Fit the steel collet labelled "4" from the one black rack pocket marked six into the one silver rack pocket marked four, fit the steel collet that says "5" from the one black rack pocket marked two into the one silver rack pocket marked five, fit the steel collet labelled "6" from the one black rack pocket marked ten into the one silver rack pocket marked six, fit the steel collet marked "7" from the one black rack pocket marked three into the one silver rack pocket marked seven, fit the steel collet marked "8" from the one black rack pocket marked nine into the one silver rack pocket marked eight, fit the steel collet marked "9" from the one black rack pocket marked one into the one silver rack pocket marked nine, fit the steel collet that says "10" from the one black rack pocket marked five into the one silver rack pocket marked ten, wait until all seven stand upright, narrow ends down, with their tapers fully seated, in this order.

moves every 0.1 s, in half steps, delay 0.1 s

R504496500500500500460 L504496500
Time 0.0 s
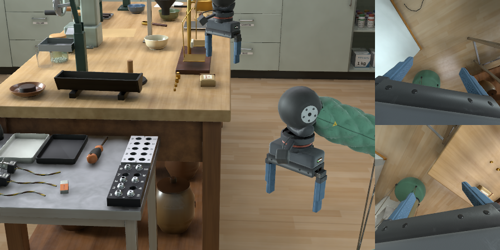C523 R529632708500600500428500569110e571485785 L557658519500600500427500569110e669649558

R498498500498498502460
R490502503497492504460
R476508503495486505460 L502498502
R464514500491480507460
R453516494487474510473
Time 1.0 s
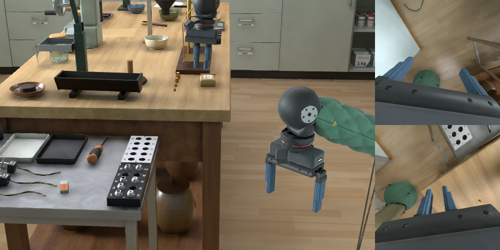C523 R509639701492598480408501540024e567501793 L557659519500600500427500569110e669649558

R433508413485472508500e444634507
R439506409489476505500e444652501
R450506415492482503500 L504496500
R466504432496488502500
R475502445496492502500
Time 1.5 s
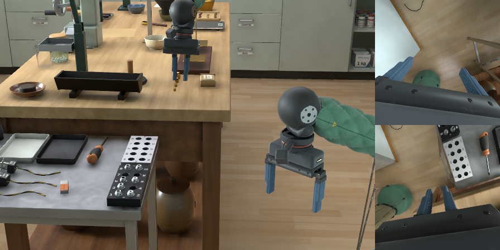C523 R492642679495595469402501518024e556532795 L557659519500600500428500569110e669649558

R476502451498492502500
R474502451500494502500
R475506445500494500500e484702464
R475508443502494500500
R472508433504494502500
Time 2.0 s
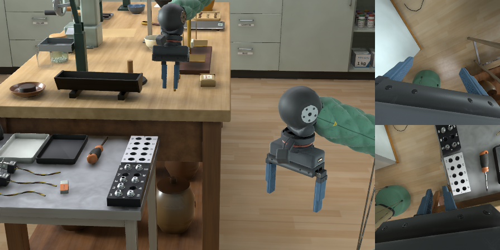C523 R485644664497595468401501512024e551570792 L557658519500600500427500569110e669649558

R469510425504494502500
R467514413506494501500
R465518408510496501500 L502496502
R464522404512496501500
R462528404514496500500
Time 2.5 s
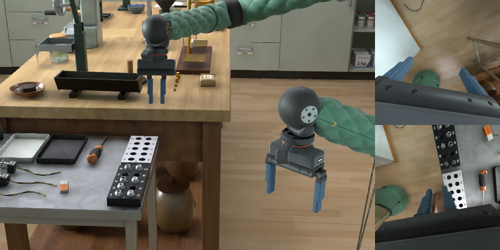C523 R475649643499597474400501507024e544604768 L557659519500600500427500569110e669649558

R462532404516498502500 L504496502
R465538408518500502500
R469544413518502502500e473520358
R470556419520502502500e477510362
R472564431520502502500e486510367
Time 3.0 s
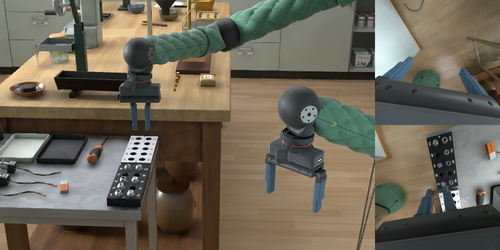C523 R465660618500599489400501506024e536615733 L557658519500600500427500569110e669649558

R480570448516502500500
R488564467510502501500
R494550487
R498534498502502504500
R502516502
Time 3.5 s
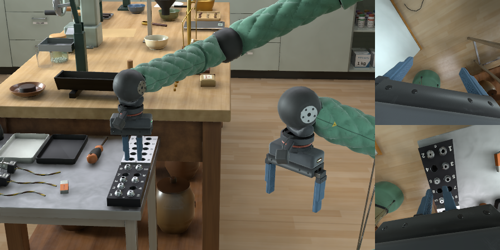C523 R461677607501600500400501507024e535619712 L557659519500600500427500569110e669649558

hold
R502496500500500500500
hold
L502498500
hold
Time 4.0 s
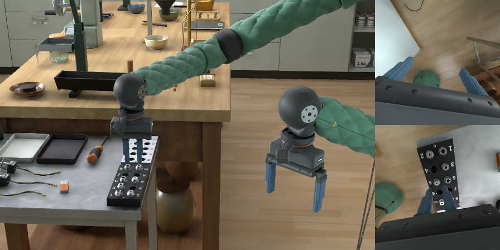C523 R461678607500600500400500507024e535620711 L557658519500600500427500569110e669649558

hold
R504492502
R506490503
hold
hold
R502496500
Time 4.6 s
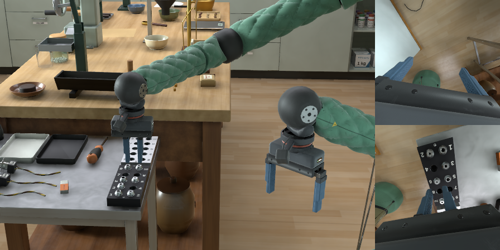C523 R461678608500600500400500507024e535619712 L557659519500600500428500569110e669649558

hold
R502500500
R504512500
R504526500
R504542500
R504548498
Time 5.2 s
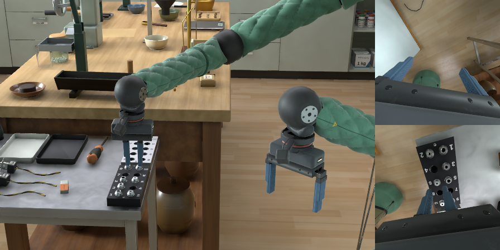C523 R461681607500600500400500507024e536621711 L557659519500600500427500569110e669649558

R504544498
R504532498
R504518500
R504508502
R502500502
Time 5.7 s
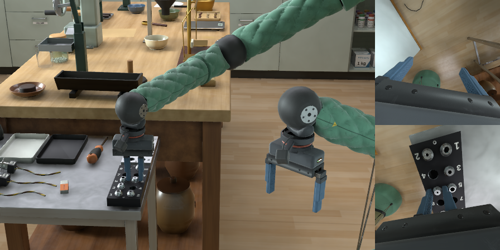C523 R462692607500600500400500507024e538624709 L557659519500600500427500569110e669649558

hold
hold
R502494500500500500476
hold
hold
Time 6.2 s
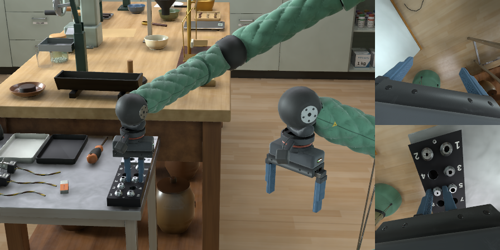C523 R461693607500600500400500507024e538625708 L557659519500600500427500569110e669649558

R502496502
hold
hold
R502480502
R502462502
R503440508
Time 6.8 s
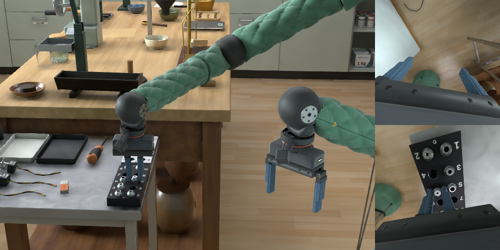C523 R461690607500600500400500507020e538624709 L557659519500600500427500569110e669649558

R506432519
R508444547
R509468575
R510484596e501486574 L502496502
R508492604
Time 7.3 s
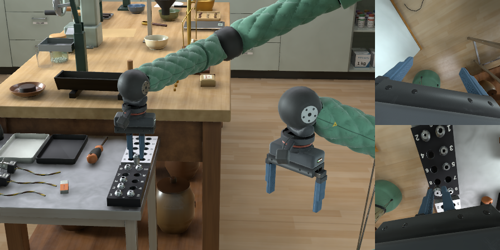C523 R462678619500600500400500507020e536620721 L557658519500600500427500569110e669649558

R509496610
R511498605
R510502596 L504498498
R508506582
R507516556
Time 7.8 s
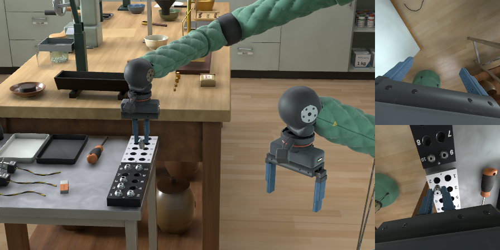C523 R464679646500600500400500507020e539614747 L557658519500600500427500569110e669649558

R504520530
R503514512
hold
hold
R502494502
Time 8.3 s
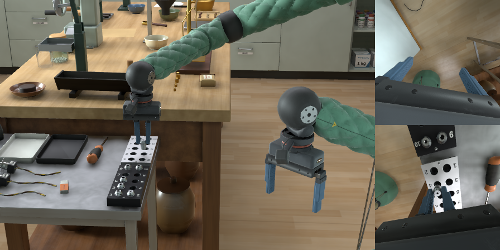C523 R465683652500600500400500507020e541613753 L557659519500600500428500569110e669649558

R502496502
R504506500
R504516500 L502496502
R502524500
R502524502
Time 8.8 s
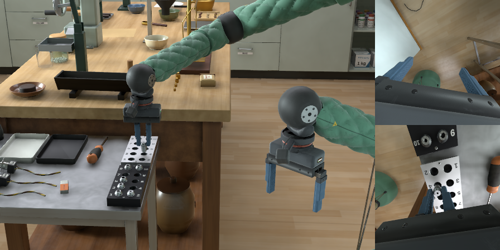C523 R465686652500600500400500507020e541614753 L557658519500600500427500569110e669649558

R504524500
R504520500
R504514500
R502508502 L504498500
hold
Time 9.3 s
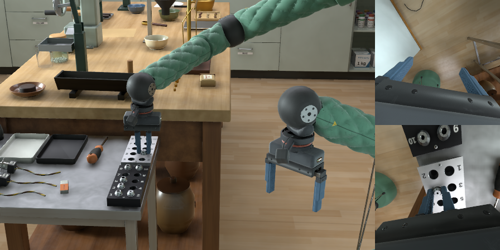C523 R465692652500600500400500507020e542616752 L557658520500600500427500569110e669649558

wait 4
R502498500
hold
hold
R504496500
hold
hold
hold
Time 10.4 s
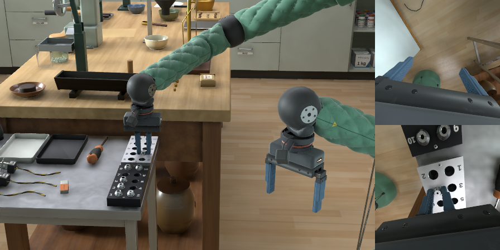C523 R465693652500600500400500507020e542617751 L557659519500600500428500569110e669649558

R504494500
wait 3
R504496500500500500510
R504496500500500500509
hold
hold
R502492502
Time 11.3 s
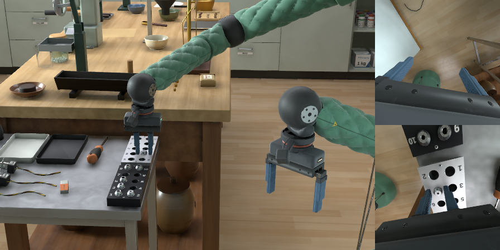C523 R465692652500600501400500507029e542617751 L557659519500600500427500569110e669649558

R500480502498500500500
R499466494
R500456468
R499456440
R497468412
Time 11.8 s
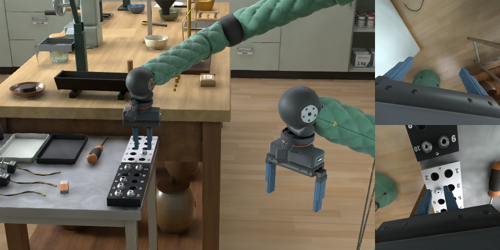C523 R464686647500600499400500507029e541616750 L557658520500600500427500569110e669649558

R496486400500500500495
R495496396
R494496398
R496494398
R497494396
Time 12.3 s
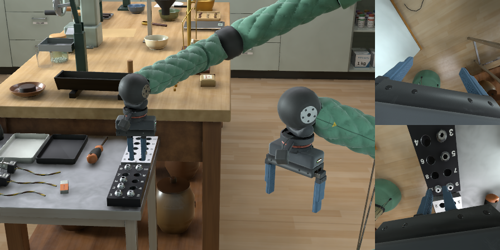C523 R462684621501600499400501507024e537621727 L557659519500600500428500569110e669649558

R497494396
R496496398
R496500402500500502500 L502496502
R496506416
R499512442 L502496502
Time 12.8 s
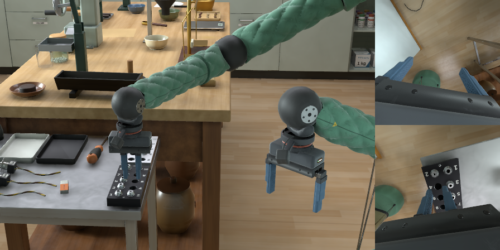C523 R461684593500600500400500507024e537622698 L557659519500600500427500569110e669650558

R500516470
R501510492
hold
hold
R504496500
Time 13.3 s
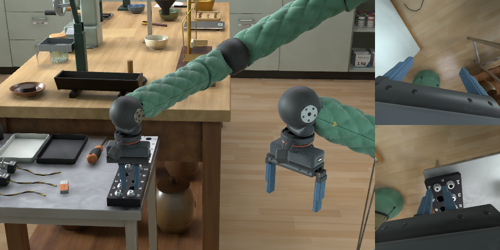C523 R460687587500600500400500507024e538622689 L557658520500600500427500569110e669650558

hold
hold
R502504502
R502518502
R504522502
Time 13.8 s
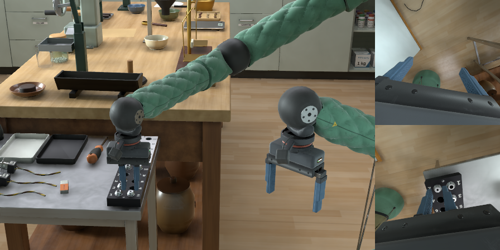C523 R460689587500600500400500507024e538622688 L557659519500600500427500569110e669650558

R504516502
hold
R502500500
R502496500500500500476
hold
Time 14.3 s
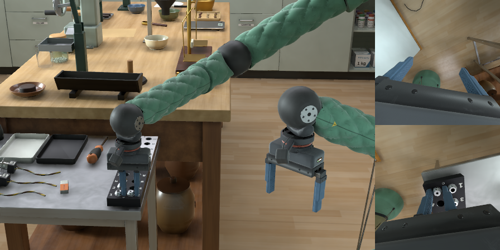C523 R460693587500600500400500507024e539624688 L557658519500600500427500569110e669650558

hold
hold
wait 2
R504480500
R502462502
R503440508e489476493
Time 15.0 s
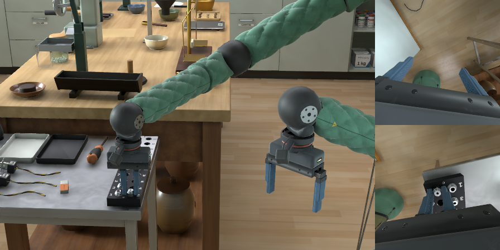C523 R460691587500600500400500507020e539623688 L557659519500600500427500569110e669650558

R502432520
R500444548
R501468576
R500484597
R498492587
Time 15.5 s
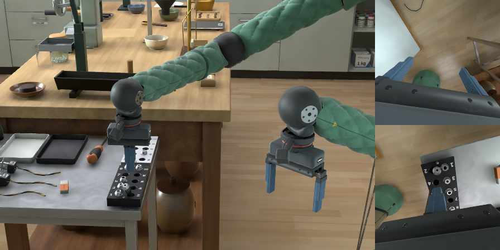C523 R460679600500600500400500507000e536620701 L557658520500600500427500569110e669650558

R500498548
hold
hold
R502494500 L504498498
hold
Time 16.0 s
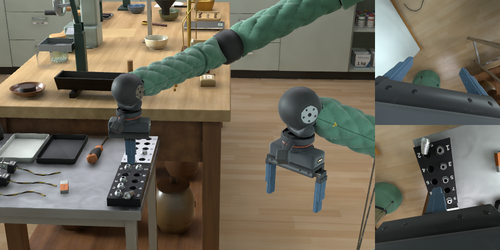C523 R459679608500600500400500507000e535620711 L557659519500600500427500569110e669649558

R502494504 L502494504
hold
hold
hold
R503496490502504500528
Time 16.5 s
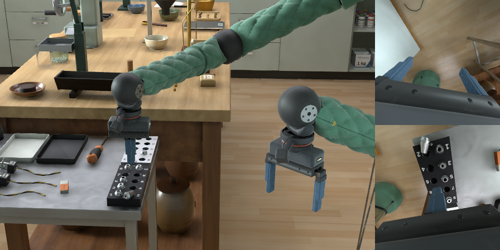C523 R459679608500600500400500507000e535620711 L557658520500600500428500569110e669649558

R501498478506512499500
R501500460510520497500
R501500443514526496500
R500500434516530496500
R498500432518532496500
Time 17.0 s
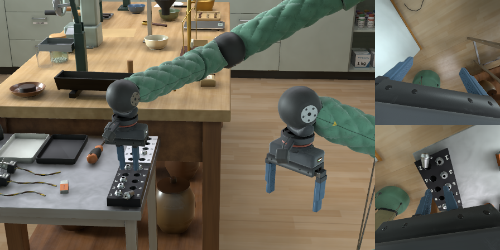C523 R459680598504600508403502523028e535619698 L557658519500600500428500569110e669649558

R498500436518532496500 L504496502
R501500441516532496500
R504500453514528496500
R506504469510520499500
R506514479506510499500
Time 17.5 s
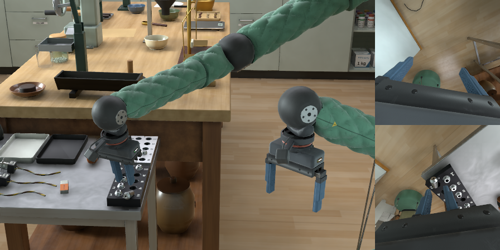C523 R458681583512597520413501549028e539613667 L557658519500600500427500569110e669650558

R505520487
R507512491 L502496502
hold
hold
hold
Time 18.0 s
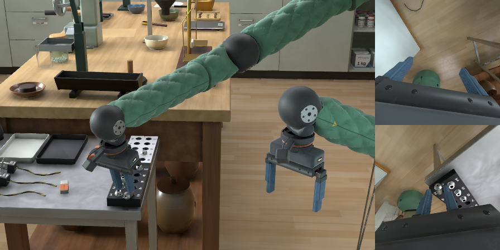C523 R458685580513597521414500551028e541610658 L557658520500600500427500569110e669650558

R506506503
R506516503
R506522503
R508520503
R510514503 L504496500
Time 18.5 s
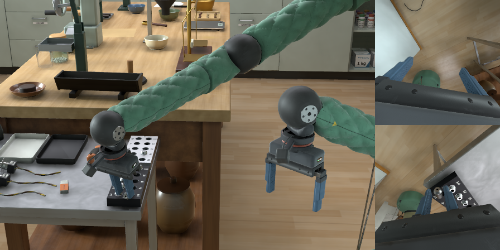C523 R457689580513597521414500551028e542610655 L557658520500600500427500569110e669650558

R509508505 L504496500
hold
hold
hold
R511494505500500500472
hold
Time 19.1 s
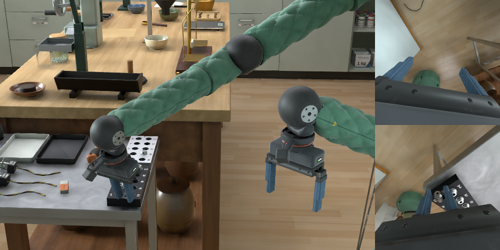C523 R457692580513597521414500551028e543610653 L557658520500600500428500569110e669650558

hold
hold
hold
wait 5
R513492505
hold
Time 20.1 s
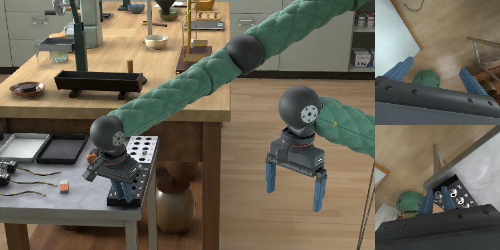C523 R457692580513597521414500551020e543610653 L557658519500600500427500569110e669650558

hold
hold
R511476505
R509460505
R505448511498500502500
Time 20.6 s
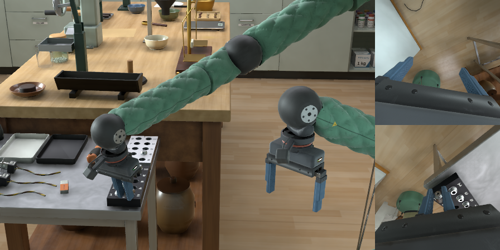C523 R458689580513597521414500551020e543611655 L557658519500600500428500569110e669650558

R506442517498502502500
R504452530497504504500
R504466536495508509500 L502496502
R502482534492514517500e490514552
R501490528490518521500
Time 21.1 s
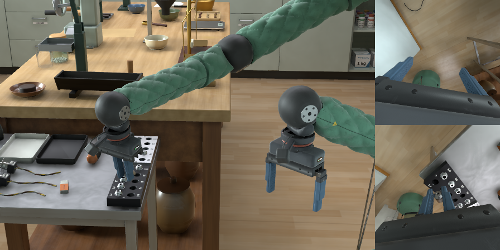C523 R458679587507598518416496554020e538615671 L557658520500600500427500569110e669650558

R498494534487520526500
R499494542487520528500 L504498500
R500494552487520528500
R501494556487520528500
R501496558487522528500
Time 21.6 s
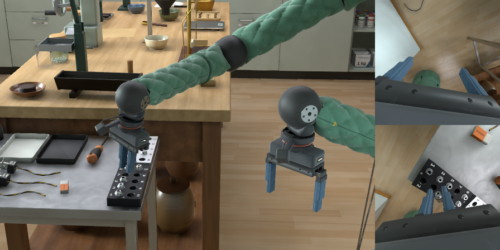C523 R457678598485599508430484570020e537622696 L557658520500600500427500569110e669649558

R501496558487522528500
R501496556487520530500
R501496558487520530500
R501494558487520528500
R499492559487520528500
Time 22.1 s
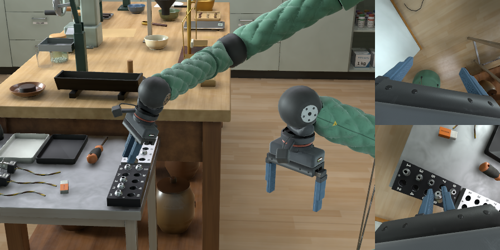C523 R456678613460592502451477584020e540626721 L557658520500600500427500569110e669649558

R499494559487520528500
R501494558487522528500
R501492560489522527500e514504549
R501492560489520529500e514502549
R499492563487520530500
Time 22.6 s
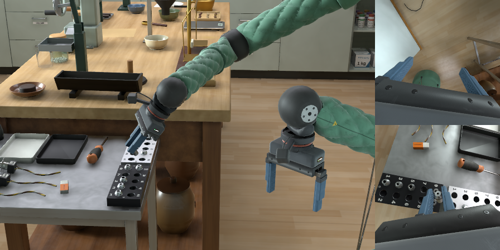C523 R456677629439579502474478594020e544627741 L557658520500600500427500569110e669649558

R501492560487522530500
R501492562487522530500
R503492560489520529500 L502498500
R503492562487520530500
R503490562487522530500
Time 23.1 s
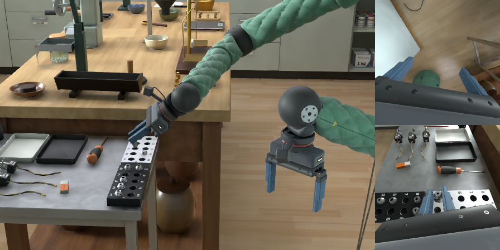C523 R455676645420560507497485599020e550627755 L557658520500600500427500569110e669650558

R503490558487522528500
R504492550489520527500e515514510
R503494538491518525500
R501498526492516521500
R503514528495510513500
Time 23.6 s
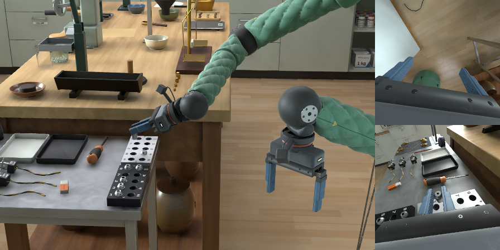C523 R455675658410541517517498598020e555629763 L557658520500600500427500569110e669649558

R505526528
R505532522
R503530508
R502518502
hold
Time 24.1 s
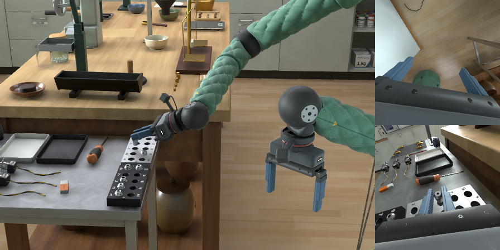C523 R456683663409538519520500598020e558632765 L557658520500600500427500569110e669649558

hold
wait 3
R502496500
R502496498
hold
R502494500
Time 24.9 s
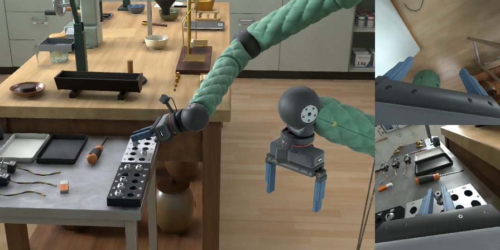C523 R455683663409538519520500598020e558632764 L557658520500600500427500569110e669649558

hold
hold
R502504502
R500514502
R502518500e500512482
R502518500
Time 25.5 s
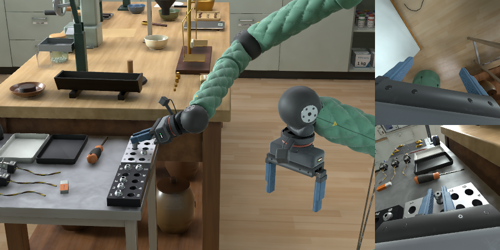C523 R455685663409538519520500598020e558633764 L557658520500600500427500569110e669649558

R502516502
R504514502
R504508500
R502506500
hold
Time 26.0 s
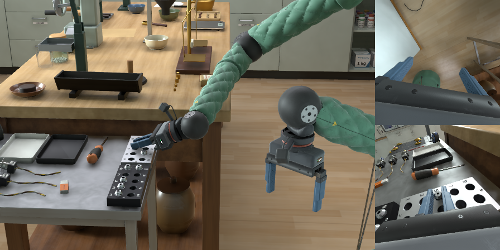C523 R455690663409538519520500598020e559635763 L557658520500600500428500569110e669649558

hold
hold
R502498500498500500510
R502498500498500500507
hold
hold
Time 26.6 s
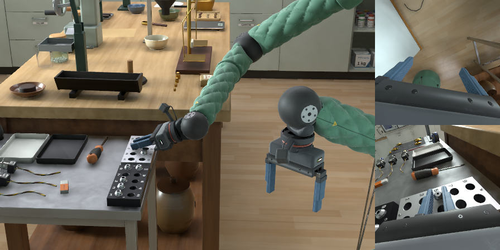C523 R455690663409538519520500598027e559635762 L557658520500600500427500569110e669649558

R502486502
R502470502
R503450494502498498500
R503438477503494496500
R505446471507488491500e479478492
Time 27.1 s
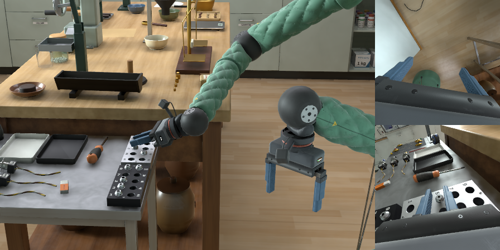C523 R455685662410538518520500598027e558633763 L557658520500600500427500569110e669649558

R505470477510480487500e478470501
R504490483514474482497
R504496483514472480500
R504496481514472480500
R506498479516472480500
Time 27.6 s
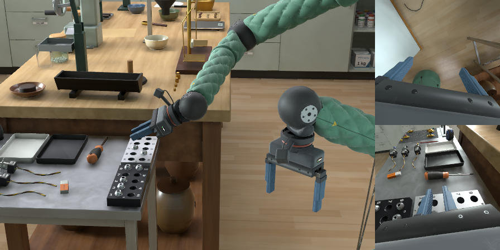C523 R456679656413549506500488599024e553624766 L557658520500600500427500569110e669649558

R505498477516470480500
R507498475516470480500
R507500475515470478500
R507498473513472478500
R507498475514472480500
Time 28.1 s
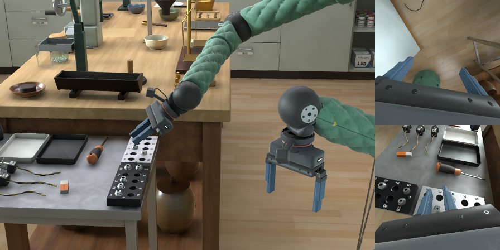C523 R456680650424564492471477593024e549616767 L557658519500600500427500569110e669649558

R509498475516472480500
R509498477516472480500
R509498475515470478500
R507498477513472478500
R509498475514472480500
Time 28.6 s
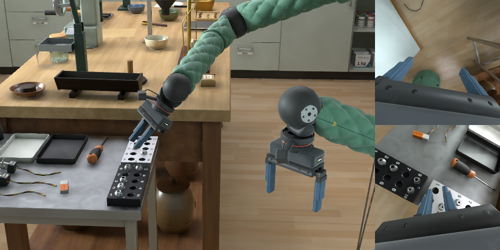C523 R458681643441579485444473578024e545611764 L557658520500600500427500569110e669649558

R509498477516472480500
R509496477516470480500
R510496479516472480500
R510498479516472480500
R509498477515472478500
